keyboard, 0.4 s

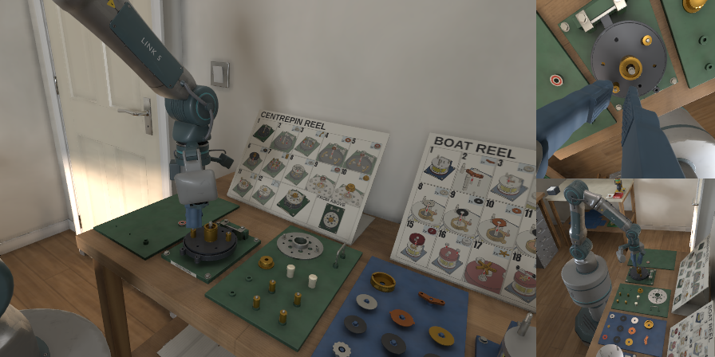R -137 345 592, 1 100 -4, 20 -4 -98, 18. Base. Camera 431, 3 37 93, 100 -7 0

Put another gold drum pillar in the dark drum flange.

> d35 r11 s39 e23
